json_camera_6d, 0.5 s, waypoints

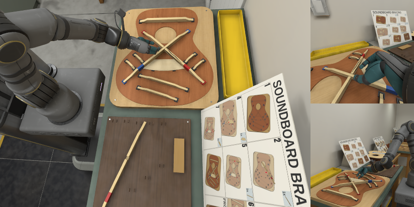R -1 -223 727, 62 -21 76, 66 66 -35, 13, tips 13 21 104, 13 57 105, 5 37 63. Base. Camera 641, -10 -38 -92
{"arm": {"position": [-0.001, -0.223, 0.727], "rotation": [0.426, -0.717, -0.552, 0.659, 0.664, -0.353], "gripper": 0.013, "thumb": [0.013, 0.021, 0.104], "index": [0.013, 0.057, 0.105], "middle": [0.005, 0.037, 0.063]}, "base": [0.000, 0.000, 0.000]}

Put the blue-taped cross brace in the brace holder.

{"arm": {"position": [0.008, -0.203, 0.762], "rotation": [0.448, -0.719, -0.531, 0.659, 0.667, -0.347], "gripper": 0.011, "thumb": [0.012, 0.023, 0.104], "index": [0.013, 0.054, 0.105], "middle": [0.005, 0.037, 0.061]}, "base": [0.000, 0.000, 0.000]}
